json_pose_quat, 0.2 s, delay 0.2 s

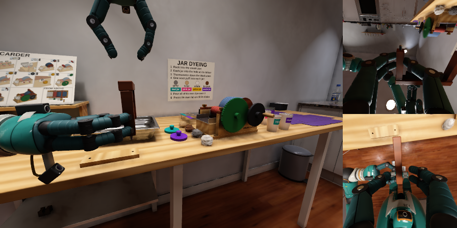R 480 -22 1165, 0 -3 -100, -4 -100 3, 38, tips 0 -28 145, 12 27 147, -12 27 147. L 418 -9 1031, -4 -100 5, 100 -4 1, 9, tips 0 14 145, 12 -13 146, -12 -13 146. Base. Head -17 12. Camera 196 -28 1089, 94 -29 -20, -30 -95 0
{"right": {"position": [0.480, -0.022, 1.165], "rotation": [0.016, 1.000, -0.018, 0.001], "gripper": 0.038, "thumb": [0.000, -0.028, 0.145], "index": [0.012, 0.027, 0.147], "middle": [-0.012, 0.027, 0.147]}, "left": {"position": [0.418, -0.009, 1.031], "rotation": [0.505, 0.500, 0.476, -0.518], "gripper": 0.009, "thumb": [0.000, 0.014, 0.145], "index": [0.012, -0.013, 0.146], "middle": [-0.012, -0.013, 0.146]}, "base": [0.000, 0.000, 0.000], "head": [-0.301, 0.202]}

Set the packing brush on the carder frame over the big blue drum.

{"right": {"rotation": [0.016, 1.000, -0.018, 0.000], "index": [0.012, 0.026, 0.146]}, "left": {"position": [0.419, -0.008, 1.031], "rotation": [0.505, 0.500, 0.475, -0.519], "gripper": 0.000, "thumb": [0.000, -0.015, 0.129], "index": [0.012, 0.013, 0.134], "middle": [-0.012, 0.013, 0.132]}, "base": [0.119, -0.004, 0.002]}
